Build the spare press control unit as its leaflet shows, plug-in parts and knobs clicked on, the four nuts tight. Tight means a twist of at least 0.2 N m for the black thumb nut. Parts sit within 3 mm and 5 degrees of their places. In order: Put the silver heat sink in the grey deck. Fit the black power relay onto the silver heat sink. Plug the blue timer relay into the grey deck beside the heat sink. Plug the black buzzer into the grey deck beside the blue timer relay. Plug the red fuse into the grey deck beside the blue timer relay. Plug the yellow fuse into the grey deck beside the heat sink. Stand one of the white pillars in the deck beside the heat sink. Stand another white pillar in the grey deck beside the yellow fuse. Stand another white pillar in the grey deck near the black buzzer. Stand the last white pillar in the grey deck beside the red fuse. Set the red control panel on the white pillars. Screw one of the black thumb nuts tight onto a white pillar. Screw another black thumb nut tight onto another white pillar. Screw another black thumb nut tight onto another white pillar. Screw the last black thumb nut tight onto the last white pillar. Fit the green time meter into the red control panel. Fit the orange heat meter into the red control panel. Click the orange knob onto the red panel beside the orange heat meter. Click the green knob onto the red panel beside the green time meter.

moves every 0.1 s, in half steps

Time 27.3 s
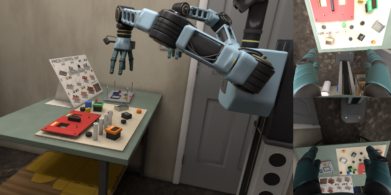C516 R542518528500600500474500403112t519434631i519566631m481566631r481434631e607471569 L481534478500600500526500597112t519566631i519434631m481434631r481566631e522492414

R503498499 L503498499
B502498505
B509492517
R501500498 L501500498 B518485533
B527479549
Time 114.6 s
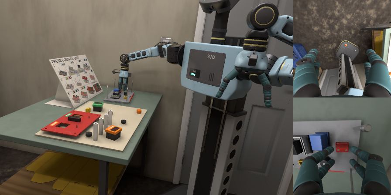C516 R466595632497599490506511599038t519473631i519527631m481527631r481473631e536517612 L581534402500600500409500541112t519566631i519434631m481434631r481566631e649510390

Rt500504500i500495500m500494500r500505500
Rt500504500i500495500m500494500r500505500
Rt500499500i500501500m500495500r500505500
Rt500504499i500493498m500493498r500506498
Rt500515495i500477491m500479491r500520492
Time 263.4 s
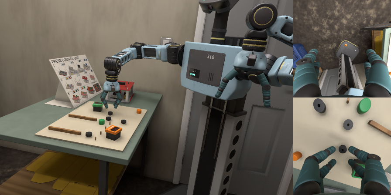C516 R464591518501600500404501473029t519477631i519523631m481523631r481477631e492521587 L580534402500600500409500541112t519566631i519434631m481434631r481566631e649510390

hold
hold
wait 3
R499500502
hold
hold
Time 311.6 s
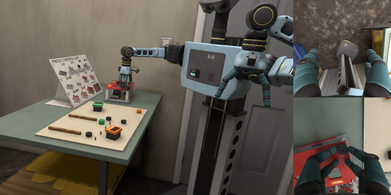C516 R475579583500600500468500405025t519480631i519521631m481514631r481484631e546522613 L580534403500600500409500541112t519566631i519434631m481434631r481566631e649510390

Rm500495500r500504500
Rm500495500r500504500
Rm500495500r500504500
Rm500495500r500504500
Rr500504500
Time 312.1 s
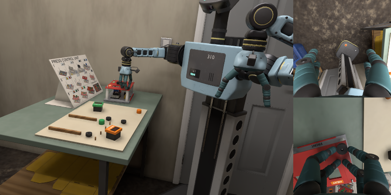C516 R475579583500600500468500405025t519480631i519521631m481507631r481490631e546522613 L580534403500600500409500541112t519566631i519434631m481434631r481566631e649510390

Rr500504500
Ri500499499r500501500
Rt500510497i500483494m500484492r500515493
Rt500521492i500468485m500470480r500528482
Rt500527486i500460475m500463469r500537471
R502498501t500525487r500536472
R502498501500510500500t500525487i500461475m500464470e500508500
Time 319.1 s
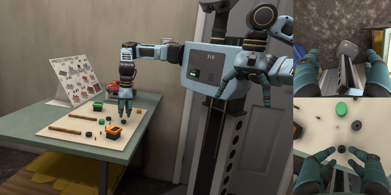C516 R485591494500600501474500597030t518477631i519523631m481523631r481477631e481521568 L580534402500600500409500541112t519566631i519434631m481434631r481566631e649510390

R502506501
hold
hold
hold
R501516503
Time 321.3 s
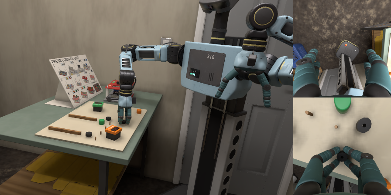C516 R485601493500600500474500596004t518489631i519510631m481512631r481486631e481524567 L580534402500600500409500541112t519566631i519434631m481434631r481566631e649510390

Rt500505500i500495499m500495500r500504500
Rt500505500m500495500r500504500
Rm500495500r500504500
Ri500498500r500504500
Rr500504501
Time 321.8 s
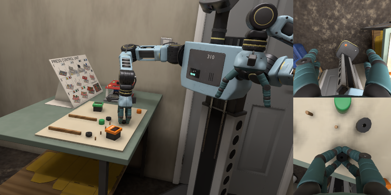C516 R485601493500600500474500596000t518494632i519507632m481506632r481491631e481524567 L580534402500600500409500541112t519566631i519434631m481434631r481566631e649510390

Rr500505500
Rt500507497i500491496m500491496r500507497
Rt500511495i500484492m500484492r500513493
Rt500514493i500480489m500480489r500517490
R501498503
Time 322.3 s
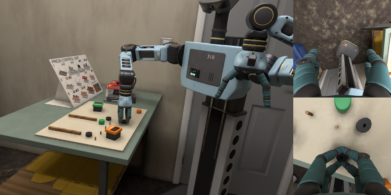C516 R485601493500600500474500596000t519497630i519504631m481501630r481495630e481524567 L580534402500600500409500541112t519566631i519434631m481434631r481566631e649510390

R501488503t500510495i500484491m500486492r500514492
R501478503t500507496i500487493m500489494r500512494
R500468500
R500466500
R502464501
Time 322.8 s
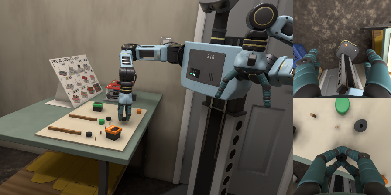C516 R485596493500600500474500596000t519497630i519504631m481501630r481494630e481523568 L580534402500600500409500541112t519566631i519434631m481434631r481566631e649510390

R502466501
R501476503
hold
Rt499507497
hold
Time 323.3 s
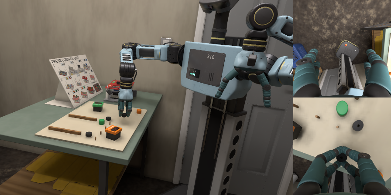C516 R485592494500600500474500596000t519498629i519504631m481501629r481494630e481521569 L580534402500600500409500541112t519566631i519434631m481434631r481566631e649510390

hold
R495484515500492500500
R489466534500486500500m500490495
R477442562500476500500
R470430583500468500500t499508497i500486493m500489494
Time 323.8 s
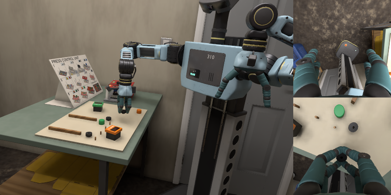C516 R483587498500600500467500594000t519498630i519504631m481501630r481494630e484520574 L580534402500600500409500541112t519566631i519434631m481434631r481566631e649510390

R463424597500462500500t499509496i500484492m500487493r500515493
R461426605502458501500t499510495i500482490m500485491r500517491
R457432610502456501500t500511494m500484491
R455440616502454501500i500481489r500518490
R456450620503452499500
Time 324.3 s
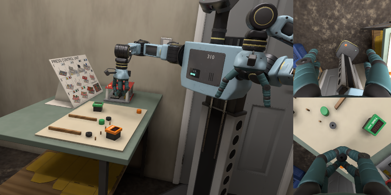C516 R475572520499600499440500580000t519498630i519505631m481501630r481493631e497517593 L580534402500600500409500541112t519566631i519434631m481434631r481566631e649510390

R455460624503450499500
R452474627502448501500e573512552 Le500498500
R451486629502448501500t499510495e570516544
R451494629502448501500
R453500630502448501500m500484490
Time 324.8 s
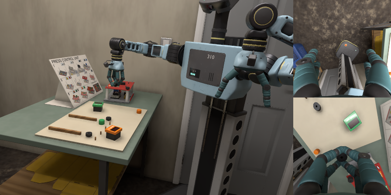C516 R464567546500600499415500553000t520499630i519506632m481501630r481493631e513519605 L580534403500600500409500541112t519566631i519434631m481434631r481566631e649510390

R453504630502448501500
R452506632502448501500
R450508631504448501500e532506513
R451512629503448503500e517508506
R452516625503450503500
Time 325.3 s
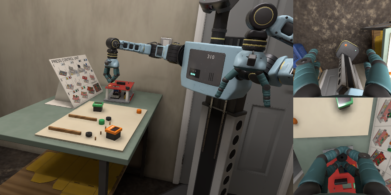C516 R453568573500600499402500518000t519499629i519506632m481501630r481494631e521520609 L580534403500600500409500541112t519566631i519434631m481434631r481566631e649509390

R457522618502454501500
R468530590502464501500
R480534559502476501500
R492526531
hold
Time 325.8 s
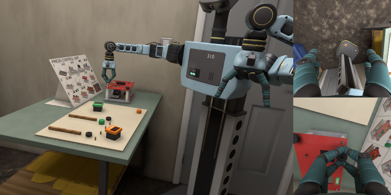C516 R447574590500600499400500494000t519499629i519506632m481501630r481493631e521520609 L580534403500600500409500541112t519566631i519434631m481434631r481566631e649509390

Rt499508496i500481490m500486493r500516492
R502500501501500503500t499506497i500484492m500489494r500513494
hold
hold
hold
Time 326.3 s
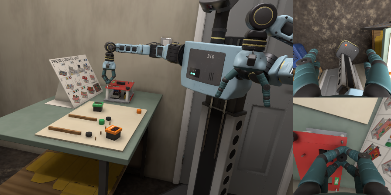C516 R447575591499600500400499493000t519499630i519506632m481501630r481493631e522520609 L580534403500600500409500541112t519566631i519434631m481434631r481566631e649509390

R503500486
R503502472
R502504461
R502504461
R502506473501500498500
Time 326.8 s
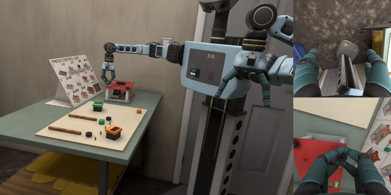C516 R447575586499600500400499493000t519499630i519506632m481500629r481493631e520520608 L580534403500600500409500541112t519566631i519434631m481434631r481566631e649509390

R503508486
R502510494
R503512499
hold
hold
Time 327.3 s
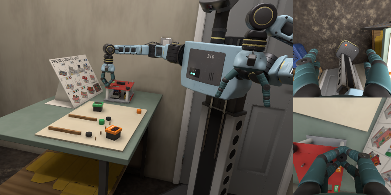C516 R447578584500600500400500493000t519499630i519506632m481500629r481493631e519519608 L580534403500600500409500541112t519566631i519434631m481434631r481566631e649509390

hold
hold
hold
hold
hold
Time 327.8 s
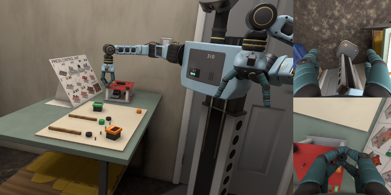C516 R447578584500600500400500493000t519499630i519506632m481500629r481493631e519519608 L580534403500600500409500541112t519566631i519434631m481434631r481566631e649509390

hold
R504500501500492500500e502506501
R504504501500484500500e502506501
R504506501500478500500
R504506501500478500500
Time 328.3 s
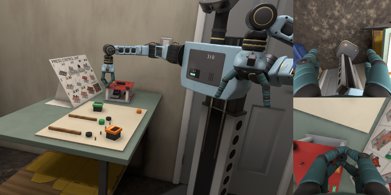C516 R447578584500600500401500486000t519499630i519506632m481500629r481493631e520520608 L580534402500600500409500541112t519566631i519434631m481434631r481566631e649510390

R504502501500484500500m500490495
R504500501i500483491m500489494r500514493
Rt499508496i500481490m500487493r500516492
Rt499509495i500479488m500485491r500518490
Ri500478487m500484490
hold
R504498501500516500500m500484491r500518490
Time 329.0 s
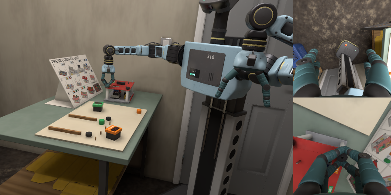C516 R447579584500600500402500479000t519500629i519507632m481501629r481494631e520520608 L580534402500600500409500541112t519566631i519434631m481434631r481566631e649510390

R504498501500542500500
R504498501500578500500e500502500
R502498501500610500500
R502498501500634500500e500504500
R502498501500646500500
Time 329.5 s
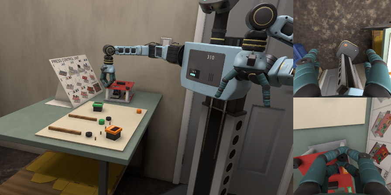C516 R447579584500600500406500535000t519500629i519507632m481501630r481494630e520520608 L580534403500600500409500541112t519566631i519434631m481434631r481566631e649510390

R502498501500648500500i500478488e501506498
R502498501500648500500
R504498501502648501500
R504500501502648501500e502502501
R502498501502648501500
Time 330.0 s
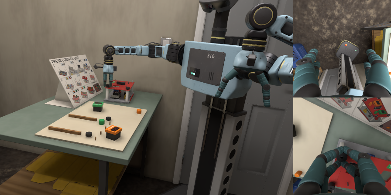C516 R447579584500600500487500599000t519499629i519507633m481501630r481494631e519520608 L580534403500600500409500541112t519566631i519434631m481434631r481566631e649509390

R502498501500648500500
R502498501500648500500e500500500
R502498501500648500500t499509496i500479488m500487492r500516492
R502498501502646501500e502504501
R502498501502646501500t499508496i500479489r500515492
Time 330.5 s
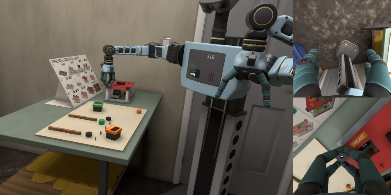C516 R447579584501600500582500557000t519498630i519508633m481501630r481495631e519521608 L580534402500600500409500541112t519566631i519434631m481434631r481566631e649509390

R502498501500648500500i500480489m500487493r500514492e502504501
R501498503500648500500i500479489
R501498503500648500500t499511495i500476487m500483491r500517491e503508499
R501498503500648500500m500483490r500517491 Le501500498
R502498501500648500500
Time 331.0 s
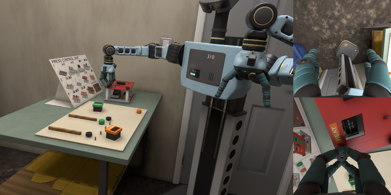C516 R447579584500600500589500455000t519498630i519508633m481502631r481495630e520522608 L580534402500600500409500541112t519566631i519434631m481434631r481566631e649509390

R504500501500648500500t499506497i500483491m500489494r500510495
R504498501500648500500t499510495i500476487m500482490r500516491
R504498501500648500500
R504500501500648500500t499506497i500482491m500489494r500511495
R504500501500646500500i500483491r500509495e498498499
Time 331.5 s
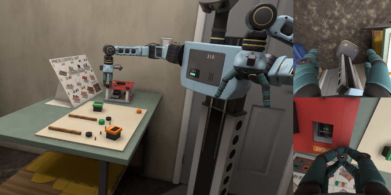C516 R447579584500600500501500400000t519498630i519508633m481502631r481496630e520521608 L580534403500600500409500541112t519566631i519434631m481434631r481566631e649510390

R504498501500646500500
R504498501500648500500t500507496i500481490m500487492r500511494e500504500
R502498501500622500500t500509496i500478489m500484491r500513493
R502500501500576500500t499510495i500477487m500482489r500515492
Ri500476487m500481489
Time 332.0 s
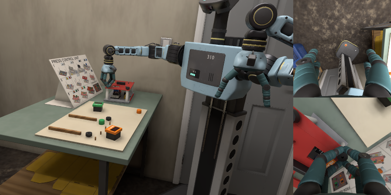C516 R447579584500600500420500440000t519498630i519508633m481504631r481496629e520521608 L580534403500600500409500541112t519566631i519434631m481434631r481566631e649510390

Rt499508496i500480489m500485491r500512494
R502498501t499506497i500482491m500487493r500510495
hold
R502498501500496500500
R502498501500478500500t499503498i500488493m500493496r500505497
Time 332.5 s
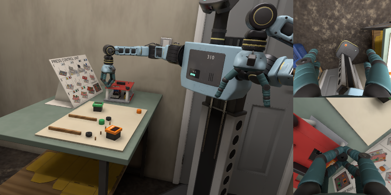C516 R447579584500600500418500443000t519498630i519508633m481503630r481496630e520521608 L580534403500600500409500541112t519566631i519434631m481434631r481566631e649510390

R503498499500452500500t499494500i500498496m500503499r500497500
R503498499498414499500t499489501i500505498m500511500r500491501e500502500
R503498499498382499500t500489502i500505499m500513502r500490502
R502498501500362500500t500491502i500505500m500512502r500490502
R502498501499354502500t500496501m500509501r500495501e501504498
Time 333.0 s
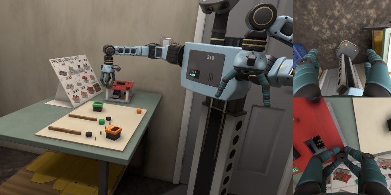C516 R447579584500600500467500406010t519486631i519513631m481513631r481487631e519521608 L580534403500600500409500541112t519566631i519434631m481434631r481566631e649510390

R502498501499350502500t500499500m500502500r500499500
R503498499500350500500t500501500m500499500
R503500499500350500500e498502499
R503498499500352500500m500498500
R502498501500352500500
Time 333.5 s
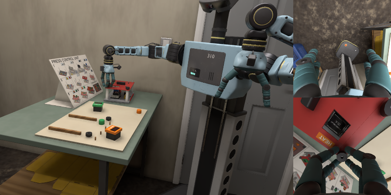C516 R447579584500600500569499428012t519486631i519514631m481515631r481485631e519522608 L580534403500600500409500541112t519566631i519434631m481434631r481566631e649510390

R502498501500352500500
R502500501499350502500e500498500
R502498501499350502500
R504500501499350502500
R504498501500352500500e502500501
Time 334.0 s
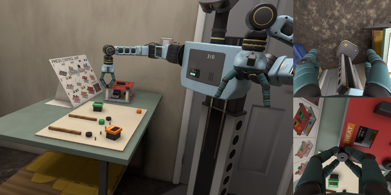C516 R447579584500600500596500528012t519486631i519514631m481514631r481485631e519521608 L580534403500600500409500541112t519566631i519434631m481434631r481566631e649510390

R504498501500352500500
R502498501500352500500
R502498501499350502500e500500500
R502498501499350502500
R503498499499350502500e502502501
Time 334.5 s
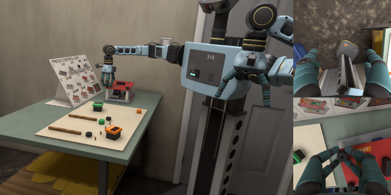C516 R447579584500600500518500598012t519486631i519514631m481514631r481485631e519520608 L580534403500600500409500541112t519566631i519434631m481434631r481566631e649510390

R502498501500352500500
R502500501500352500500e500502500
R502500501500352500500
R503498499500350500500
R503498499500350500500e501502498
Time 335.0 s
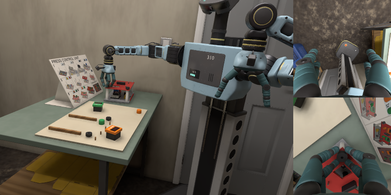C516 R447579584500600500421500562012t519486631i519514631m481514631r481485631e519520608 L580534403500600500409500541112t519566631i519434631m481434631r481566631e649510390

R502498501500350500500
R502498501500360500500
R502500501500400500500
R502498501500446500500
hold
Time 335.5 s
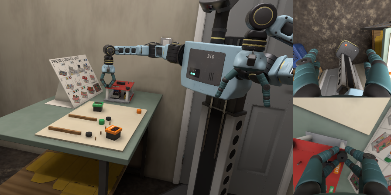C516 R447579584500600500402500479012t519486631i519514631m481514631r481485631e519520608 L580534403500600500409500541112t519566631i519434631m481434631r481566631e649510390

R502498501
hold
hold
R502498501500506500500t500505500i500495500m500495500r500505500
R502498501500512500500
R502498501500530500500t500506500i500495500m500495500r500505500e500504500
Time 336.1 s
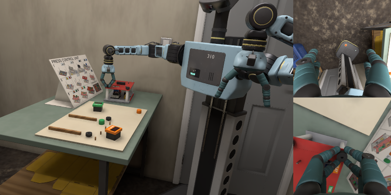C516 R447579584500600500402500480005t519489631i519511631m481511631r481489631e519520608 L580534403500600500409500541112t519566631i519434631m481434631r481566631e649510390

R502500501500552500500t500506500i500495500m500495500r500505500
R502500501500588500500i500495500m500495500r500505500
R502498501500618500500m500495500r500505500e500502500
R502498501500638500500t500506497i500493497m500493497r500507497
R502498501499646502500t500512495i500485493m500485493r500514493e502506501
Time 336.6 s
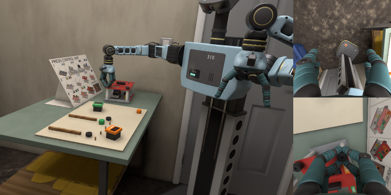C516 R447579584500600500410500543000t519493632i519507631m481507632r481494631e519520608 L580534403500600500409500541112t519566631i519434631m481434631r481566631e649510390

R502498501500648500500t500516492i500480489m500479488r500519489
R503498499500648500500m500480489
R503498499500648500500t500514493e501504498
R502498501502648501500
R502498501502648501500
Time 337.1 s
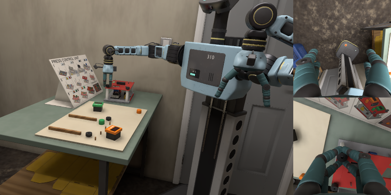C516 R447579584501600500496500600000t519495631i519506631m481506631r481495630e519521608 L580534403500600500409500541112t519566631i519434631m481434631r481566631e649510390

R502498501502648501500e502502501
R502498501500648500500
R502498501500648500500
R502498501500648500500e502502501
R502498501500648500500
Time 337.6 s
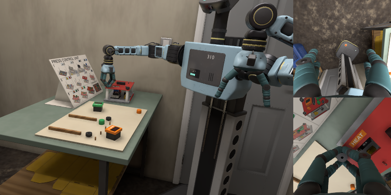C516 R447579584500600500581500559000t519495631i519506631m481506631r481495630e519520608 L580534403500600500409500541112t519566631i519434631m481434631r481566631e649510390

R502498501500650500500e502504501
R502498501500650500500
R503498499500648500500e501508498
R503498499500648500500
R502496501500648500500
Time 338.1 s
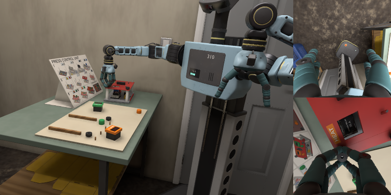C516 R447579584500600500584500446000t519495631i519506631m481506631r481495630e520521608 L580534403500600500409500541112t519566631i519434631m481434631r481566631e649509390

R502498501500648500500
R502496501500648500500e498504499
R503498499500648500500
R503498499500648500500
R502498501500648500500e498502499
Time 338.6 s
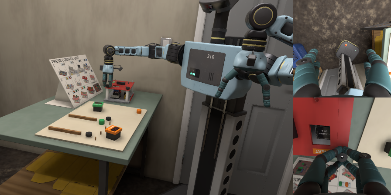C516 R447579584500600500491500400000t519495631i519506631m481506631r481495630e520521608 L580534403500600500409500541112t519566631i519434631m481434631r481566631e649510390

R502496501500648500500
R502496501500640500500
R502496501500600500500
R502498501500554500500
hold
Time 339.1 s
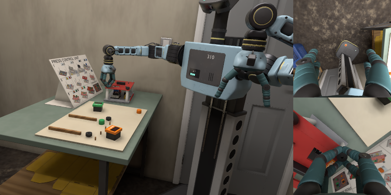C516 R447579584500600500419500442000t519495631i519506631m481506631r481495630e519521608 L580534403500600500409500541112t519566631i519434631m481434631r481566631e649510390

hold
hold
R503496499499478502500e502506501
R503496499499450502500t499508495i500487493m500487493r500512494
R502496501500412500500t499498498i500499497m500499497r500500498
